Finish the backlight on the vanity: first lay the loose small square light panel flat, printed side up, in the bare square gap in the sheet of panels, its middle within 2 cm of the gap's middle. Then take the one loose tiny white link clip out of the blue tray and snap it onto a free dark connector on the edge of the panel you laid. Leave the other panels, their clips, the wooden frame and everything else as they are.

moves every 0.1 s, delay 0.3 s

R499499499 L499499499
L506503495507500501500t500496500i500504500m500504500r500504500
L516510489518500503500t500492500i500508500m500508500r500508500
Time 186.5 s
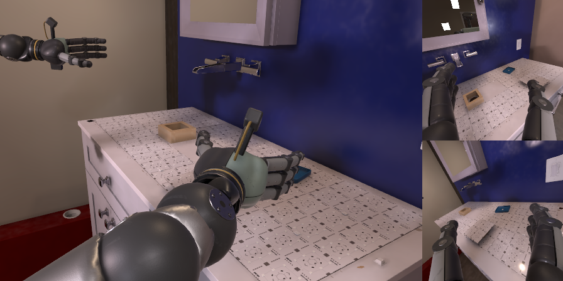C520 R519551373531508595592523468126t500425645i523574647m500574647r477574647e434573278 L418528510600506501500521402126t500576645i523426647m500426647r477426647e304563462

L526515483530500505500t500490500i500510500m500510500r500510500
L532518479539500507500t500489500i500510500m500510500r500510500
L533519478544501508500t500491500i500510500m500510500r500510500
L531519478546503509500t500492500i500511500m500511500r500511500
L528518478546505511500t500494500i500511500m500511500r500511500
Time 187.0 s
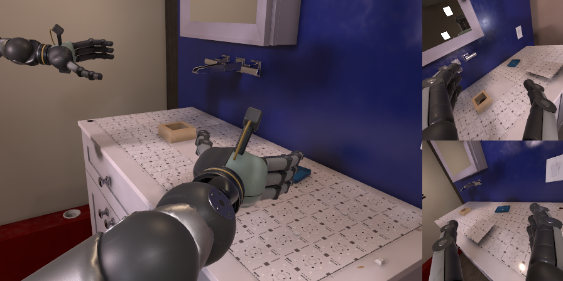C520 R519551373531508595592523468126t500425645i523574647m500574647r477574647e434573278 L429535504599513506497558419111t500566645i523437647m500437647r477437647e306563463

L526517478545505511500t500494500i500511500m500511500r500511500
L524517478545506512500t500494500i500511500m500511500r500511500
L523516477545508513500t500493499i500511500m500511500r500511500
L521515477543509514500t500491499i500512500m500512500r500512500
L519515476543510515500t500490500i500512500m500512500r500512500
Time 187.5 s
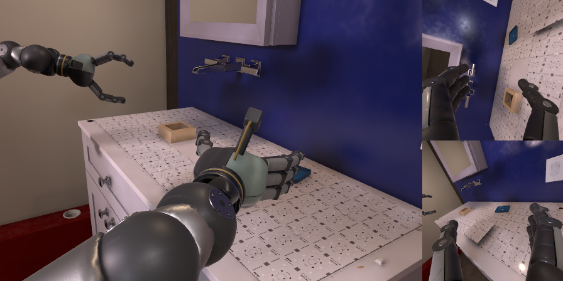C520 R519551373531508595592523468126t500425645i523574647m500574647r477574647e434573278 L444544494596525514478596483088t500557646i523451647m500451647r477451647e310563468

L518515474544512516500t500490500i500512500m500512500r500512500
L517515474543513516500t500490500i500512500m500512500r500512500
L516515473541514517500t500490500i500512500m500512500r500512500
L515515472541515518500t500490500i500506500m500506500r500506500
L514515471540516518500t500489500i500506500m500506500r500506500
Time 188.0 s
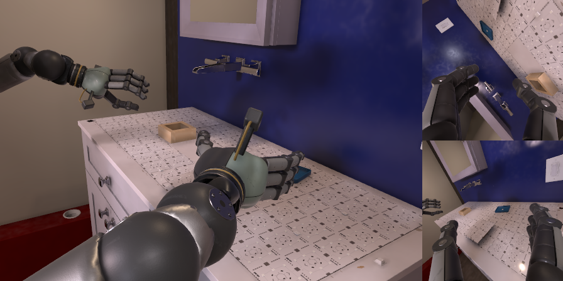C520 R519551373531508595592523468126t500425645i523574647m500574647r477574647e433573278 L456553482590538522457566561059t500545645i523468647m500468647r477468647e322563476

L512515470539517519500t500488500i500504500m500504500r500504500
L510515468539518520500t500488500e540500506
L509516467538519521500t500498499e545504498
R499499500 L509516466536520522500t500490497i500506498m500506498r500506498e547519479
L509516463535521522500t500497500i500501500m500501500r500501500e545527460
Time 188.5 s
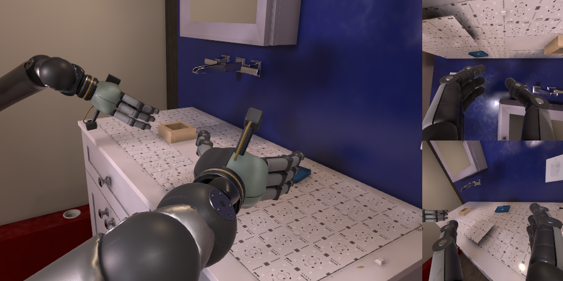C520 R519551373531508595592523468126t500425645i523574647m500574647r477574647e433573278 L465562467582549531471489595034t500531645i523479647m500479647r477479647e340565480

L508518460534522523500t500496500
L508519459534522524500i500499500m500499500r500499500
L510522458530521522500t500490497i500504498m500504498r500504498
L512525458525519519500t500498500i500499500m500499500r500499500
L513528462516513513500
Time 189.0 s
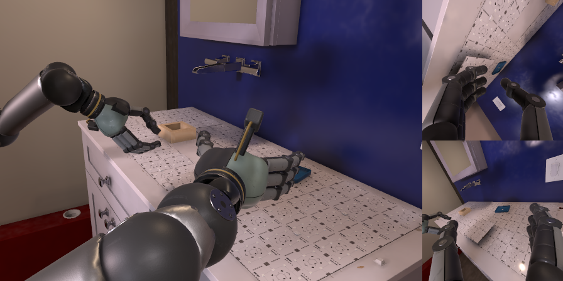C520 R520551373531508595592523468126t500425645i523574647m500574647r477574647e433573278 L470572447571560537524430567025t500524645i523481647m500481647r477481647e364574468

L514529470506505505500
L513527483
L511523495
L507515501
hold
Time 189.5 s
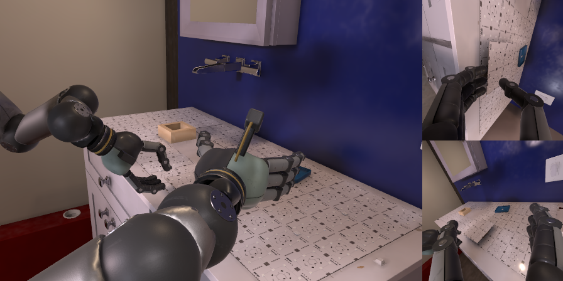C520 R520551373531508595592523468126t500425645i523574647m500574647r477574647e433573278 L478587427565564542554423534022t500521644i523481646m500481646r477481646e383573458

hold
L498499500
hold
L501503503
L505509506
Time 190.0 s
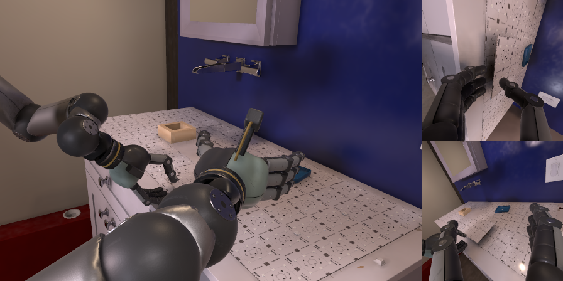C520 R519551373531508595592523468126t500425645i523574647m500574647r477574647e433573278 L481592427565564541554423534023t500521644i523481646m500481646r477481646e389568463

L510510509
L513507510500501500500
L513503510
L511500509
L507499505
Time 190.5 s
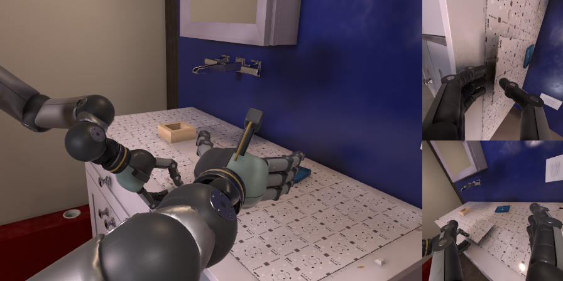C520 R520551373531508595592523468126t500425645i523574647m500574647r477574647e433573278 L485596430565564541554423534023t500521644i523481646m500481646r477481646e395560469

L502499502
hold
hold
hold
hold
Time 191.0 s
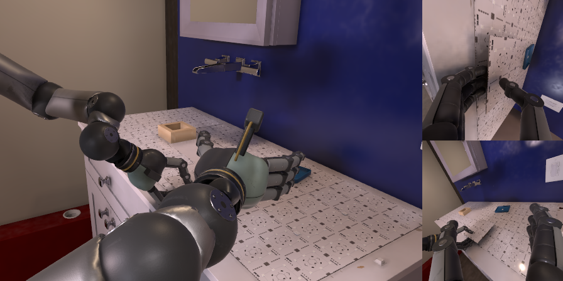C520 R520551373531508595592523468126t500425645i523574647m500574647r477574647e433573278 L489596433565564541554423534023t500521644i523481646m500481646r477481646e398555472

hold
L497498500
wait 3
Lt500499500i500502500m500502500r500502500
Lt500496500i500505500m500505500r500505500
hold
Lt500496500i500505500m500505500r500505500
Lt500496500i500505500m500505500r500505500
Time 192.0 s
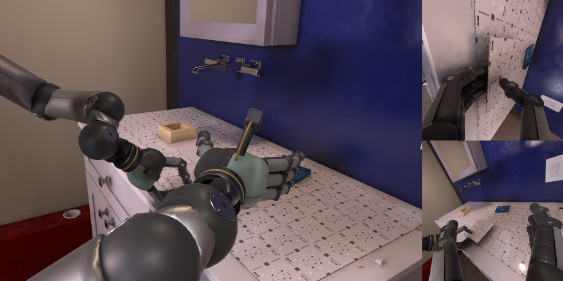C520 R520551373531508595592523468126t500425645i523574647m500574647r477574647e433573278 L489596433565564541554423534020t500520644i523482647m500482647r477482647e397555471

Lt500496500i500505500m500505500r500505500
Lt500496500i500505500m500505500r500505500
Lt500496500i500505500m500505500r500505500
Lt500496501i500505500m500505500r500505500
Lt500496501i500505500m500505500r500505500
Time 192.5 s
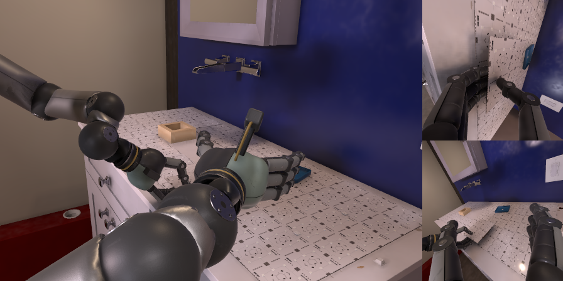C520 R520551373531508595592523468126t500425645i523574647m500574647r477574647e433573278 L489596433565564540554423534008t500515644i523489647m500489647r477489647e397555471

Lt500499499i500501499m500501499r500501499
Lt500495497i500502498m500502498r500502498
Lt500491495i500504497m500504497r500504497
Lt500490495i500505498
Lt500491496m500505498r500505498
hold
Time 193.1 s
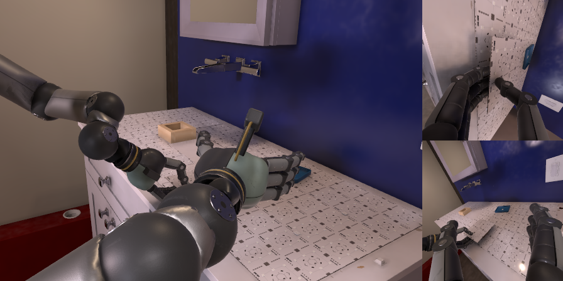C520 R520551373531508595592523468126t500425645i523574647m500574647r477574647e433573278 L489596433565564541554423534002t500513645i523492647m500492647r477492647e397555471

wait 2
L501487501
L504474503
L509464506
L513457509
L514453510e502519466
